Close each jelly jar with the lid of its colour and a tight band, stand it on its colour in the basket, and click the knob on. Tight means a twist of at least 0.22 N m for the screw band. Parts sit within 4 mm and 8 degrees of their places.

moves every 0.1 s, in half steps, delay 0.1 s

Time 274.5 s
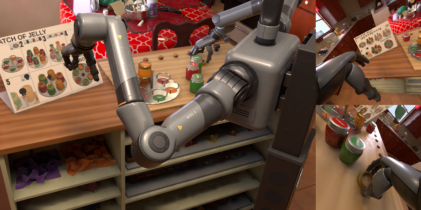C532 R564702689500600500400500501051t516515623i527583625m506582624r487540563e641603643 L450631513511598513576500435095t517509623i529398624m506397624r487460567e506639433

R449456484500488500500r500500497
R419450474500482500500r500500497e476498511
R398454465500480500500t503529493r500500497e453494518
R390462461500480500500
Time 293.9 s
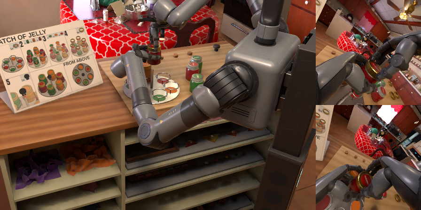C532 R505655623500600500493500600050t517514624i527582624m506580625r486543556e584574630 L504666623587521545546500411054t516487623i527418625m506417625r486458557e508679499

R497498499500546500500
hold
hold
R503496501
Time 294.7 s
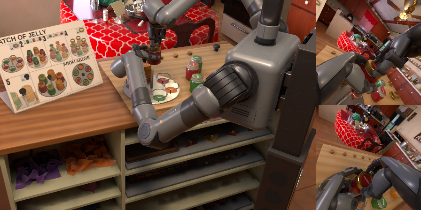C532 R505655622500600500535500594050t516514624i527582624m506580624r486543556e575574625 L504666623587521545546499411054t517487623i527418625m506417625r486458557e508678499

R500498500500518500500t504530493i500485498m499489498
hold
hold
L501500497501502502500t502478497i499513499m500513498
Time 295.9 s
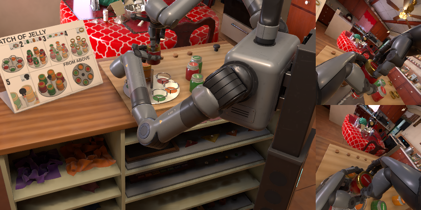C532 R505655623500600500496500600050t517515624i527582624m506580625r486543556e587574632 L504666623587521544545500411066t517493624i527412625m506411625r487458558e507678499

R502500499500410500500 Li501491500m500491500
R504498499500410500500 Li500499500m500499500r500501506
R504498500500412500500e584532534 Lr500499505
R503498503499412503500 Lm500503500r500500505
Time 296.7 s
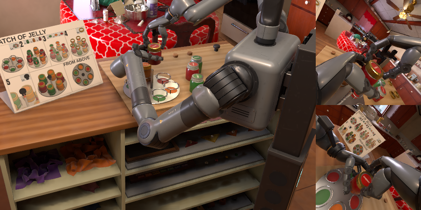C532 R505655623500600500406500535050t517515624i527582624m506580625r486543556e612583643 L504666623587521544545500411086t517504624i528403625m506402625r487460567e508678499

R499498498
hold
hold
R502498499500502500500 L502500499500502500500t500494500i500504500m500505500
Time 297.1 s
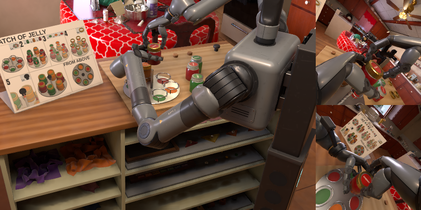C532 R505655623500600500406500535050t517515624i527582624m506580625r486543556e612584643 L504666623587521544546500411086t517504624i528403625m506402625r487460567e508678499

Lt500489500i499510500m500511500
R499498498500502500500 L500498500t500489500i499510500m500512500
Lt500489500i499510500m500512500
Lt500489500i499510500m500512500
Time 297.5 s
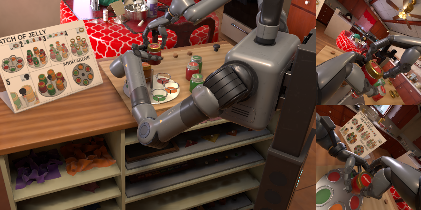C532 R505655623500600500407500536050t517515624i527582624m506580625r486543556e612583643 L504666623587521544545500411067t517495624i527411625m506412625r487460567e507678499

R502498499500506500500 Lt500490500i499510500m500500499
R502496499500534500500 Lt500498500i500499500m500502500
R499496498501560502500 Lt501486499i500503499m500508498r500500498
R497498497501546502500e467482487 Lt501476496i499509498m500514497r500500497
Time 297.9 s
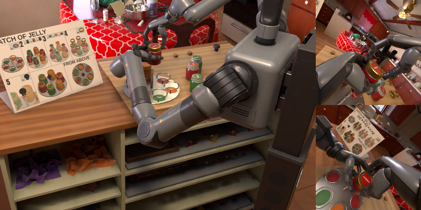C532 R505655623500600500414500552050t517515624i527582624m506580625r486543556e608582642 L504666623587521544545500411057t517490624i527417625m506416625r487460567e507678499

Lt502472495i499513498m500516496r500500497
Lt502471494i499515498m500518496r500500497
Ri500485498m499488497 Lt502471494r500500497
Lr500500497
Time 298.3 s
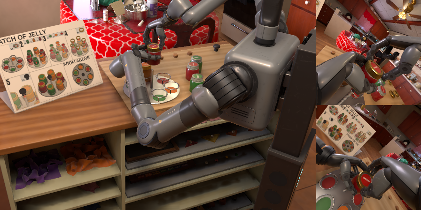C532 R505655623500600500422500563050t516515624i527582624m506580625r486543556e606581641 L504666623587521544545500410054t517487624i527418624m506417624r487460563e507678499

Lr500500497
R499498498500520500500
R499498498500554500500 Lr500499497
R499498498500556500500
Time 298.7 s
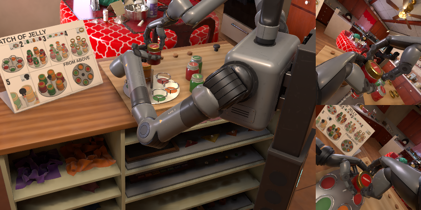C532 R505655623500600499430500571050t516515624i527582624m506580625r486543556e602579639 L504666623588521543544500410054t517487624i527418624m506417624r487460559e507678499

R499498498500530500500 L499500498502500499500
Lm500519496r500499499
Rt509529493i500485498m499486497 L502500499500498500500
hold
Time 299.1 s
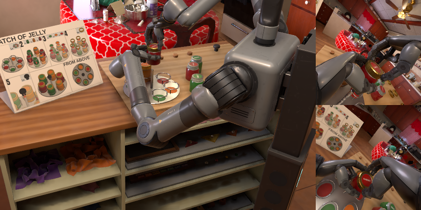C532 R505655622500600500445500583050t512515623i527582624m506581625r486543556e599578638 L504666623588521542543500410054t517487623i527418624m506417625r487458557e507678500

Rt510529493i500485498m499486497 L499500498t501485499i499508500m500510499
L497500499500498500500t501500500i500501500m500501500
L497500499500500500500t500501500i500499500m500499500
Lt500501500i500498500m500499500
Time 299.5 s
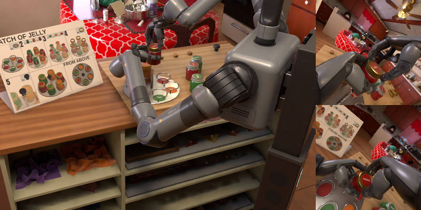C532 R505655623500600500445500583050t516515623i527582624m506580625r486543556e599578638 L504666623588521542543500410056t517489624i527417625m506416625r487458557e507678500

Ri499484498m499488497 L480494488t500501500i500498500m500498500r500501500
L441486469500496500500t500502500i500497500m500497500
R489498483502494499500e488490492 L414476444500494504500t500510500i501492500m500491499r500501504
R473498457502482499500t501529493i499484498m499488497e473488487 L416468421497496508500t500514500i501487500m500487499r500501505
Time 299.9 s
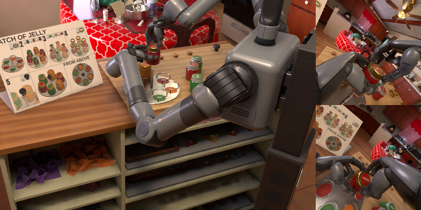C532 R505655623500600499445500584050t520515623i527583624m506580625r486543556e599578638 L498665620588521543544500410060t517490624i527414625m506413625r487459557e505677499

R456500431500472500500e457490483 L426464404491494516500t500514500i501488500m500484499r500501506
R446508416500468500500e439494476 L439462393487490527500t500511499m500490500r500500505
R450532421501468502500e434506480 L452460388484488530500i500497500m500497500r500500504
R462564440499470503500e441526493 L458460387482488531500i500498500r500500503
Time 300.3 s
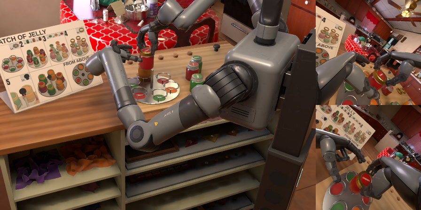C532 R496656610500600500431500572050t518515623i527583624m506580625r486543556e589576634 L481658600582535546549500413091t516506624i528400625m506397624r487460564e499672484

R477578464498470501500e458534503 L460460387480490531500m500501500
R492570486498468501500e482534514 L463462388478490532500
R501546497499476503500 L465460387478488532500
R504518500499488503500 L465460387479488530500
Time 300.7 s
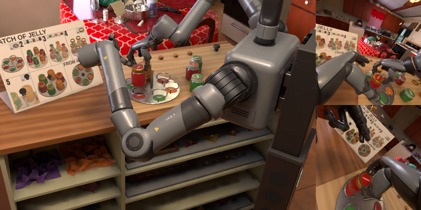C532 R490672601500600500415500552050t518515623i527583624m506580625r486543556e579583634 L470649572564562546558500419095t516509623i529398625m506398624r487460567e497661460

Rt501529493i500484498m499488497 L464462385477490528500
R500498500500500500500 L464462385477490528500
L462462386476488527500
L463464388474488527500
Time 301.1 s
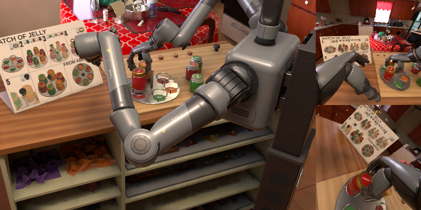C532 R491673601500600500413500550050t517515623i527583624m506580625r486543556e580584635 L463642550546579540565501424095t516509623i529398625m506398624r487460567e499653448

Ri500484498m499487497 L463464388474490527500
Ri500484498m499487497 L465464389473490525500
Ri500484498m499487497 L468468401472488526500
Ri500484498m499487497 L474474422472488526500
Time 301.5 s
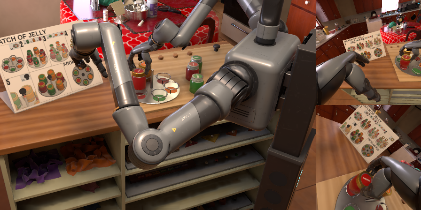C532 R490673601500600500413500550050t517515623i527583624m506580625r486543556e579584635 L453634522523594525572501431095t516509623i529398625m506398624r487460567e505642435

Ri500484498m499487497 L483484451478490519500
Ri500484498m499487497 L494492479
Ri500484498m499487497
Ri500484498m499487497
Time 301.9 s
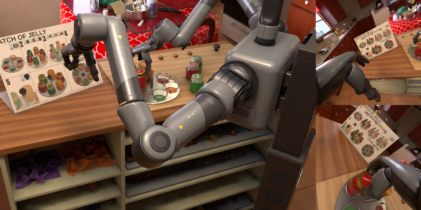C532 R490673601500600500413500550050t517515623i527583624m506580625r486543556e579584635 L450631513511598514576501435095t516509623i529398625m506398624r487460567e507639433

Ri500484498m499487497
Ri500484498m499487497 L500500500
R502502499i500484498m499487497
R503522501i500484498m499487497
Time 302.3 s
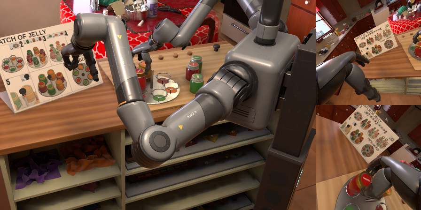C532 R490673601500600500413500550050t517515623i527583624m506580625r486543556e579584635 L450631513511598513576500435095t516509623i529398625m506398624r487460567e506638433

R505542502i500484498m499487497
R503544501i500484498m499487497
R502536499i500484498m499487497
R502524499t502529493i500484498m499487497e489510500
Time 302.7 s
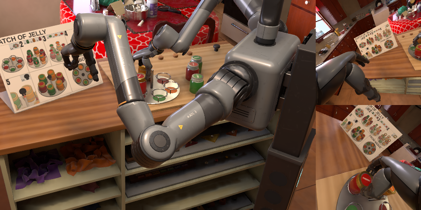C532 R491681601500600500413500550050t517515623i527583624m506580625r486543556e577588636 L450631513511598513576500435095t516509623i529398625m506398624r487460567e506638433

R502512499i500484498m499487497e492504497
R502504499i500484498m499487497
Ri500484498m499487497
Ri500484498m499487497
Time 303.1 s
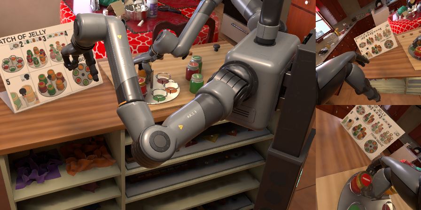C532 R491685601500600500413500550050t516515623i527583624m506580625r486543556e575590636 L450631513511598514576500435095t516509623i529398625m506398624r487460567e506638433

Ri500484498m499487497
R500500500t502522496i500488499m499490498
Rt500507499i500496500m500497499
R500500500500502500500t500499500i500501500m500501500
Rt500499500i500501500m500501500
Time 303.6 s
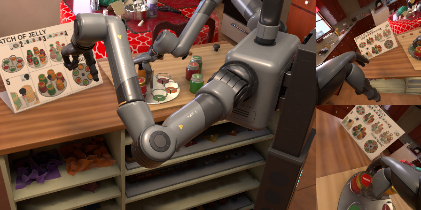C532 R491685601499600500414500551052t516514623i527583624m506581625r486543556e575590636 L450631513511598514576500435095t516509623i529398625m506398624r487460567e506638433

R500496500t500499500i500502500m500502500
R500472500t500499500i500503500m500502500
R500448500t501494500i501506500m500506500r500499502
R502442499t501488500i501510500m500510500r500499505
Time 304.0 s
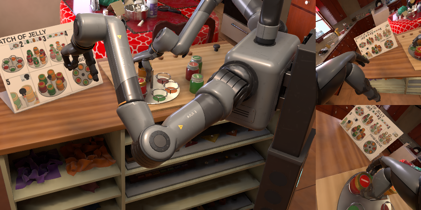C532 R491679601499600500414499551058t516511623i527587624m506584625r486543557e578587636 L450631513511598513576500435095t516509623i529398625m506398624r487460567e506638433

R502450499t501487500i501510500m500512500r500499505e518470491
R500470500t500491500m500507500r500499505
Ri500502500r500499505
Rt500499500i500499500r500499505
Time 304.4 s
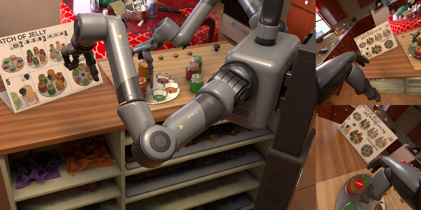C532 R491672601499600500414500551081t517498624i528597624m506595625r487541563e580583635 L450631513511598514576500435095t516509623i529398625m506398624r487460567e506638433

hold
B500500499
B499500492
B496500479
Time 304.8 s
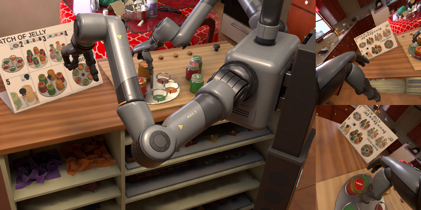C532 R492672601500600500414500551081t517498623i528595624m506595625r487541566e581583635 L450631514511598514575500434095t516509623i529398625m506398624r487460567e506638433

R503500503 B493500463
L504498505 B491500449
B490501439
R503498503 B488501432
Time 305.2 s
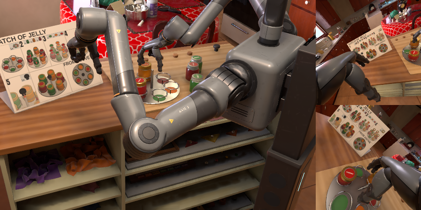C532 R504672612500600500420500561081t517498623i528595624m506595625r487541566e594583635 L453631529513598512568500426095t516509623i529398625m506398624r487460567e500638441

B487501428
R499498498500502500500 B487501426
L502498499 B487501428
R500500500500500500500 B488501434
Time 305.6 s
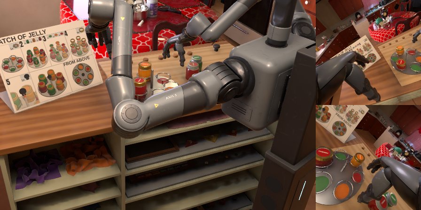C532 R533672629500600500438500579081t517498623i528595624m506595625r487541566e629583629 L464631561515598509548500412095t516509623i529398625m506398624r487460567e488638466

L500500500 B490501441
B492501452
L497502497 B493500466
B496500482
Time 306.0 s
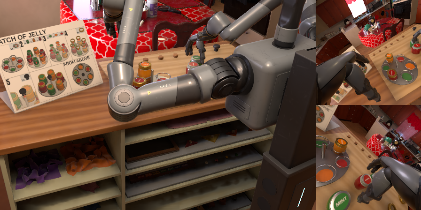C532 R554672636500600500450500587081t517498623i528595624m506595625r487541566e648583621 L475631580516598506534500406095t516509623i529398625m506398624r487460567e484638482

R497500497
R495500498 L497500497
hold
hold
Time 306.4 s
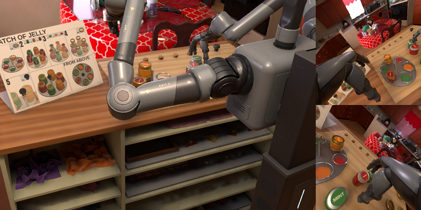C532 R555672636500600500451500587081t517498623i528595624m506595625r487541566e649583621 L475631580516598506533500406095t516509623i529398625m506398624r487460567e484638482

hold
R530508521500458500500t500499500i500501500m500502500
R555518541500420500500t500493500i501506500m500507500
R557518542500428500500e584512491
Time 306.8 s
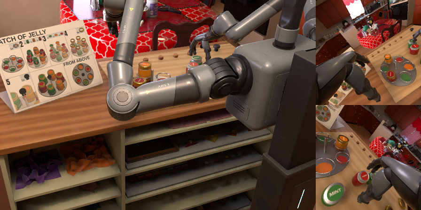C532 R558674639500600500434500575082t517497624i528596624m506596625r487541566e653584621 L474631579517598506533500406095t516509623i529398625m506398624r487460567e484638482

R547514533500450500500e541490484
R535510525500460500500e519482484
R530510523500464500500e507480484
R531510524499466498500e492470484
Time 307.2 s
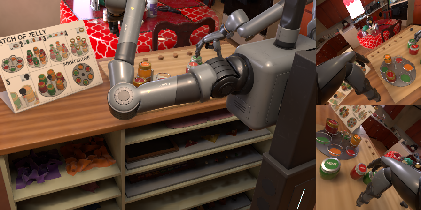C532 R568677646500600500409500541094t517492623i529601624m506602625r487541566e666583618 L475631580517598506533500406095t516509623i529398625m506398624r487460567e484639482

R533508530499468498500e487474488
R530508527500472500500
R525508520500472500500
R524508517502474499500
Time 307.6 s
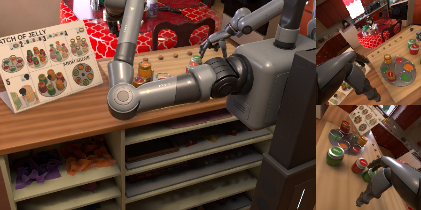C532 R574679652500600500402500519094t517491623i529601624m506602625r487541566e668584618 L475631580516598506533500406095t516509623i529398625m506398624r487460567e484638482

R526510518501474497500
R527510520499474498500e533556513
R527508520500472500500e530556512
R527508520500472500500e523546508
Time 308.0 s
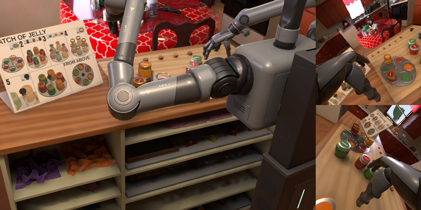C532 R580681656500600500400500499094t517491623i529601624m506602625r487541566e675596620 L475631580516598506533500406095t516509623i529398625m506398624r487460567e484638482

R540516532499456498500e512560515
R561526547499434496500e502576521
R576534556499418498500
R580542561499408498500
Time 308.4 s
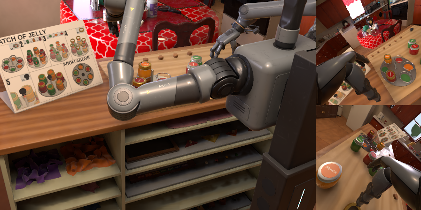C532 R592685665500600500411500455094t517491623i529601624m506602625r487541566e675610625 L475631580516598506533500406095t516509623i529398625m506398624r487460567e484638482

R574548557499400498500
R552550540499400498500e404556533
R530542523499414496500e407540521
R512520508500454496500
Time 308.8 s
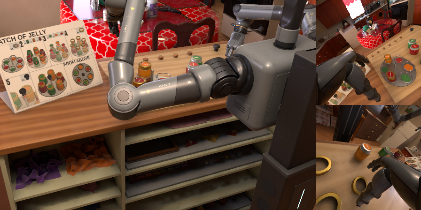C532 R604695674499600499462499408094t517491623i529601624m506602625r487541566e658622631 L475631580516598506533500406095t516509623i529398625m506398624r487460567e484638482

hold
R502500499
hold
hold
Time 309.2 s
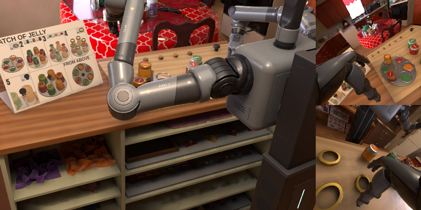C532 R605696674500600500467500406094t517491623i529601624m506602625r487541566e656622631 L475631580516598506533500406095t516509623i529398625m506398624r487460567e484638482

hold
hold
hold
R500516500t500503500i500497500m500499500
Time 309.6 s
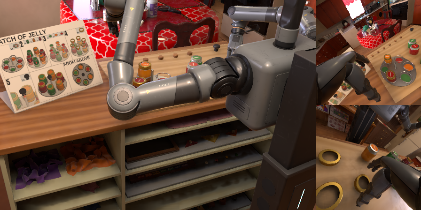C532 R604696674500600500467500406094t517491623i529601624m506602625r487541566e656622631 L475631580516598506533500406095t516509623i529398625m506398624r487460567e484638482

R498532501t500509500i499492500m500493500
R496532501t500513500i499487500m500488500
R498520501t500512500i499488500m500488500
R500510500t500512500i499488500m500488500
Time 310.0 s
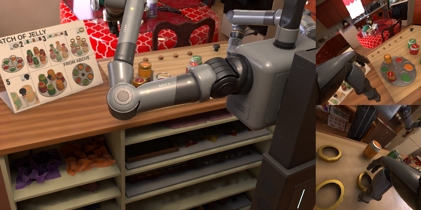C532 R604702675500600500467500406070t517504623i527589625m506591625r487541566e654625631 L475631580516598506533500406095t516509623i529398625m506398624r487460567e484638482

Rt500514500i499488500m500488500
Rt500513500i499488500m500488500
Rt501500500i500499500m500499500
Rt501510499i500496500m500498499r500500499
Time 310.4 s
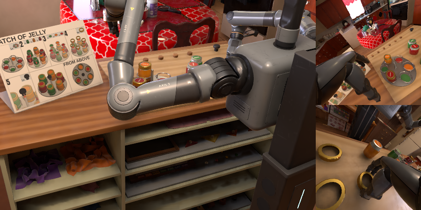C532 R604702675500600500467500406053t516511624i527580625m506581625r487541566e654626631 L475631580516598506533500406095t516509623i529398625m506398624r487460567e484638482

Rt502523497i499491499m500494498r500500497
R497494499t502530494i499486498m500489497
R479468495t502528495i499485498m500488497r500500497
R456438491500502500500t503529494i499482497m500485497r500500497
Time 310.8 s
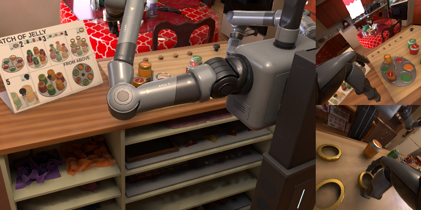C532 R602699674500600500467500406051t516514623i527581625m506581624r487541563e654624631 L475631580516598506533500406095t516509623i529398625m506398624r487460567e484638482

R426426486500504500500e471468503
R403426482500506500500m500486497r500500497e452466499
R392432482500506500500t503530494
R389436481500506500500r500501497
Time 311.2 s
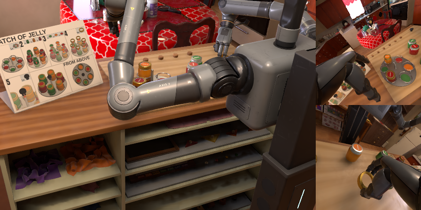C532 R583683671500600500464500407051t516513624i527580625m506581624r487541560e644618631 L475631580516598506533500406095t516509623i529398625m506398624r487460567e484638482

R387438480501506502500
R391446480501504502500e408484484
R409468482500504500500r500501498
R432488486500506500500
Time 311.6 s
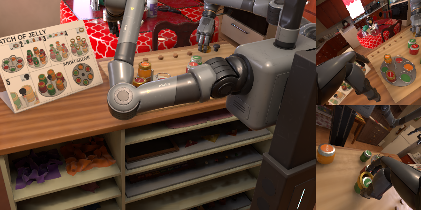C532 R560673666500600500460500408051t516513624i527580625m506581624r487542558e625616628 L475631580516598506533500406095t516509623i529398625m506398624r487460567e484638482

R464498495
hold
R503500501
hold
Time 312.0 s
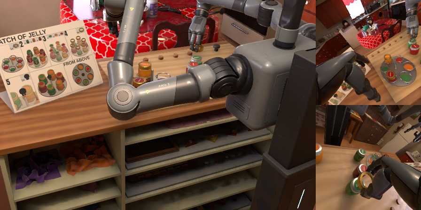C532 R555672666500600500459500409051t516513624i527580625m506581624r486542556e620616626 L475631580516598506533500406095t516509623i529398625m506398624r487460567e484638482

hold
hold
Rt504530494
hold
